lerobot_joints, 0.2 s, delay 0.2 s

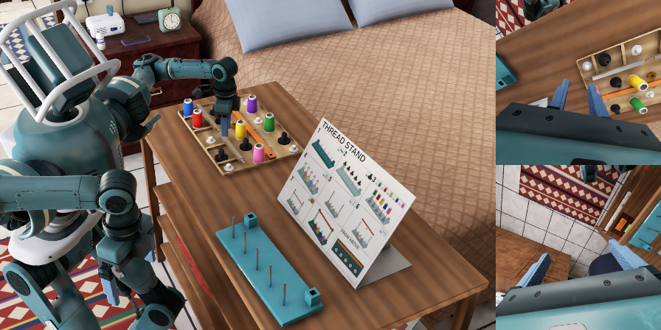R joints -21 137 33 99 -47 87 -149, 414 -290 369, 0 0 -100, 0 100 0, 110. L joints 112 120 -97 128 89 -106 26, 210 484 187, -1 0 -100, -30 96 0, 35. Torso joints 373. Base. Camera 953 -899 1220, -35 72 -60, 90 43 0
{"right_j1.pos": -20.8, "right_j2.pos": 137.2, "right_j3.pos": 33.5, "right_j4.pos": 99.5, "right_j5.pos": -46.6, "right_j6.pos": 86.6, "right_j7.pos": -149.2, "right_grip.pos": 100, "left_j1.pos": 111.5, "left_j2.pos": 120.0, "left_j3.pos": -97.3, "left_j4.pos": 128.1, "left_j5.pos": 88.8, "left_j6.pos": -106.0, "left_j7.pos": 25.8, "left_grip.pos": 31, "t1.pos": 372.7, "forward.pos": 0.0, "left.pos": 0.0, "turn_left.pos": 0.0}

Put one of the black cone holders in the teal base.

{"right_j1.pos": -20.9, "right_j2.pos": 137.2, "right_j3.pos": 33.5, "right_j4.pos": 99.4, "right_j5.pos": -46.6, "right_j6.pos": 86.6, "right_j7.pos": -149.2, "right_grip.pos": 100, "left_j1.pos": 101.8, "left_j2.pos": 131.0, "left_j3.pos": -96.5, "left_j4.pos": 122.1, "left_j5.pos": 84.6, "left_j6.pos": -96.9, "left_j7.pos": 11.9, "left_grip.pos": 31, "t1.pos": 372.8, "forward.pos": -0.2, "left.pos": 0.2, "turn_left.pos": 0.0}
